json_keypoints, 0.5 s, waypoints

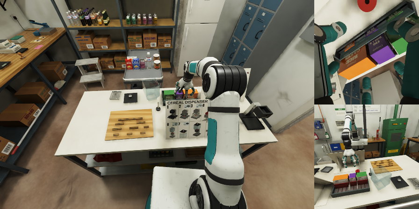R 727 34 194, 15 2 -99, 98 13 15, 109, tips 0 -62 147, 59 -19 147, 37 51 146, -37 51 146, -59 -19 147. Base. Camera 21 193 854, 65 4 -76, 7 -100 0
{"arm": {"points": [708.2, 32.3, 312.3, 663.5, 26.1, 183.9, 789.6, 42.4, 203.7], "thumb": [0.0, -61.8, 146.8], "index": [58.9, -19.3, 146.8], "middle": [36.6, 50.5, 146.4], "ring": [-37.1, 50.8, 146.2], "little": [-58.9, -19.2, 146.7]}, "base": [0.0, 0.0, 0.000]}

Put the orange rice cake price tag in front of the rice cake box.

{"arm": {"points": [709.9, 37.3, 317.6, 663.4, 32.0, 189.7, 789.6, 48.2, 207.7], "thumb": [0.0, -62.3, 146.9], "index": [58.5, -19.3, 146.7], "middle": [37.1, 50.6, 146.8], "ring": [-37.1, 50.4, 146.3], "little": [-58.8, -19.6, 146.7]}, "base": [0.2, 0.0, 0.000]}
